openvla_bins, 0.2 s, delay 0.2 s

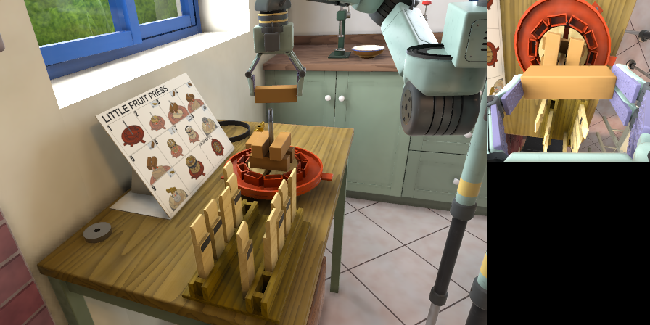R 77 -170 822, 8 88 46, 98 1 -20, 98. Base. Camera 1259, -7 -89 -46

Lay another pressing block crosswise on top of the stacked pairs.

129 154 139 130 133 131 189 128 128 128
